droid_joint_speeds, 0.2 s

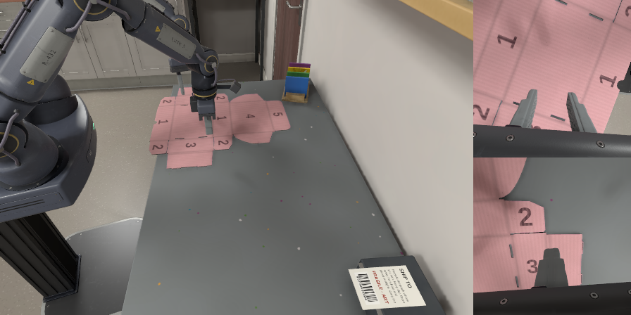R joints -19 53 -7 85 -18 49 39, 524 -79 95, -1 0 -100, -20 -98 0, 0. L joints 18 46 16 89 -19 49 -81, 514 197 92, -3 -30 -95, -100 -4 5, 40. Torso joints 576. Base. Camera 397 -809 629, 21 72 -66, 95 -30 -3

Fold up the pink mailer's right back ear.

[0.21, 0.45, -0.03, -0.34, 0.03, -0.19, -0.05, 1.00, -0.05, 0.63, 0.18, -0.51, -0.19, 0.11, -0.65, 0.63, 0.001, 0.000, 0.000, 0.00]
